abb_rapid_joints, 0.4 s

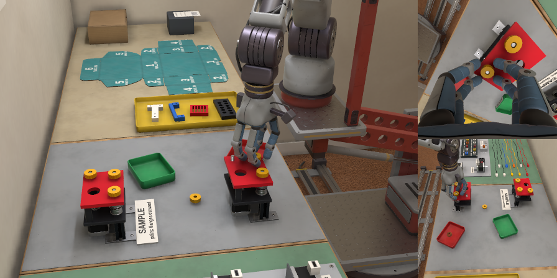R joints -59 28 102 0 51 19, 587 464 917, 0 -1 -100, 77 64 -1, 21, tips 18 -19 147, 18 19 147, -18 18 146, -18 -18 147. Torso joints 342. Camera 839 1392 1502, -14 -86 -50, -99 16 0
MoveAbsJ [-58.8,27.5,102.5,-0.3,50.5,19.0], vmax, fine, tool0;
g_MoveTo 21.4;
Set_thumb [18.2,-18.9,146.8];
Set_index [18.4,18.5,146.8];
Set_middle [-18.4,18.4,146.3];
Set_ring [-18.4,-18.4,146.5];
Set_torso [341.5];

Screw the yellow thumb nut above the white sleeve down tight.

MoveAbsJ [-56.9,27.7,102.3,0.0,50.8,-3.2], vmax, fine, tool0;
g_MoveTo 25.3;
Set_thumb [18.2,-19.3,146.8];
Set_index [18.4,19.2,146.8];
Set_middle [-18.4,20.0,146.4];
Set_ring [-18.4,-19.5,146.6];
